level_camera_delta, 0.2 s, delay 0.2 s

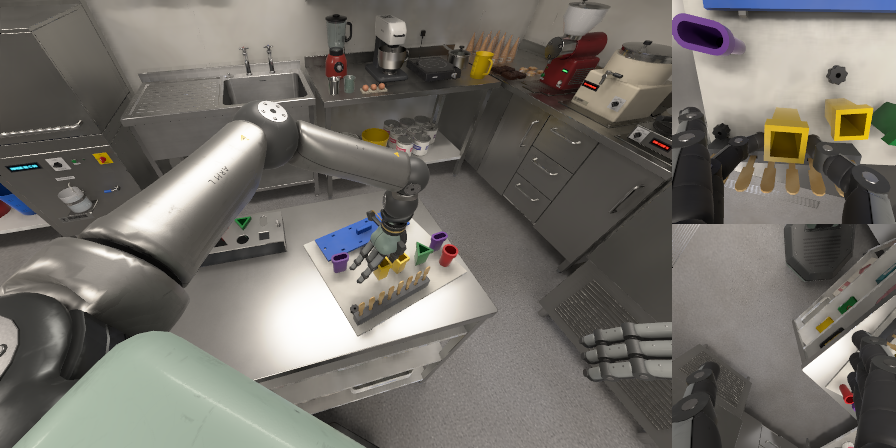R 413 385 81, 0 100 0, -90 0 43, 126, tips 0 -75 145, 23 74 147, 0 74 147, -23 74 147. L 131 634 435, -4 100 -1, 90 4 44, 35, tips 0 28 145, 23 -85 143, 0 -24 146, -23 -87 141. Base. Head 25 47. Camera 751, 0 74 68, 100 0 0

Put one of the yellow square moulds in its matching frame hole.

R499499500500500500500 L410456524500464500485t500489497i500495497m500517495r500498499 B500500500 E499500
